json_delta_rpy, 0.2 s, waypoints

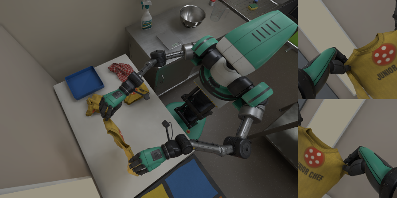R 760 -105 1263, 67 21 -71, 70 15 70, 0, tips 17 36 124, 23 51 126, 3 49 126, -13 47 122, -28 49 109. L 759 125 1262, 69 -14 -71, -70 14 -70, 0, tips 14 -41 125, 21 -51 126, 3 -51 126, -13 -47 122, -27 -49 109. Base. Camera 743 164 1916, -28 -34 -90, -83 55 5

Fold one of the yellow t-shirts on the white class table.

{"right": {"position": {"x": -9.2, "y": 2.0, "z": -23.4}, "rotation": {"roll": 0.4, "pitch": -0.3, "yaw": 0.0}, "thumb": {"thumb_x": 2.4, "thumb_y": 32.7, "thumb_z": -16.0}, "index": {"index_x": -4.5, "index_y": -21.8, "index_z": -10.3}, "middle": {"middle_x": 1.6, "middle_y": -10.5, "middle_z": -5.8}, "ring": {"ring_x": 0.0, "ring_y": 0.8, "ring_z": -0.1}, "little": {"little_x": 0.0, "little_y": 0.3, "little_z": 0.0}}, "left": {"position": {"x": -9.0, "y": 0.5, "z": -23.5}, "rotation": {"roll": -0.1, "pitch": 0.0, "yaw": 0.0}, "grip": 0.01, "thumb": {"thumb_x": 5.4, "thumb_y": -35.1, "thumb_z": -17.6}, "index": {"index_x": -2.7, "index_y": 21.4, "index_z": -10.0}, "middle": {"middle_x": 1.5, "middle_y": 10.0, "middle_z": -5.2}, "little": {"little_x": 0.1, "little_y": 0.0, "little_z": 0.0}}}
